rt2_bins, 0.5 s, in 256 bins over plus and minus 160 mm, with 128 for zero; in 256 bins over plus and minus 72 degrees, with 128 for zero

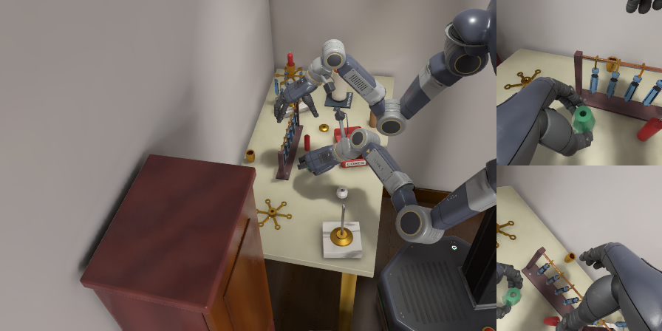R 540 -276 206, 0 0 -100, 100 0 0, 96, tips 15 -12 123, 21 106 124, 4 106 125, -13 107 122, -28 104 102. L 509 -203 68, 16 -55 -82, -96 -29 0, 31, tips 15 -23 124, 23 -69 125, 6 -69 125, -10 -41 58, -22 -40 53. Base. Camera 645 855 1215, 5 -68 -73, -99 5 -11

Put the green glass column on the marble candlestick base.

0 128 128 128 128 128 128 0 128 128 128 128 128 128 128 128 128 128 128 128 128 128 128 115 200 182 129 128 108 212 128 128 128 128 128 128 128 128 128 127 126 126 128 127 126 128 128 128
